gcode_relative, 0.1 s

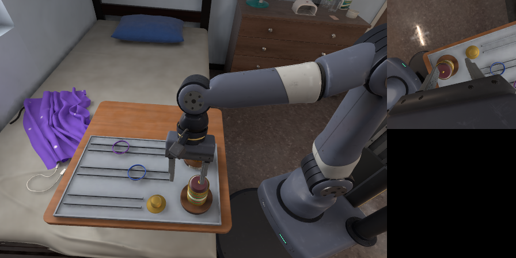R 460 -89 162, 13 28 -95, 92 -39 1, 67. Base. Camera 566 165 644, -27 -62 -74, -94 33 7

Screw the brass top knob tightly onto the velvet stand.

G91 G1 X5.7 Y-0.9 Z0.0 A-1.1 B0.3 C10.3 S62.9
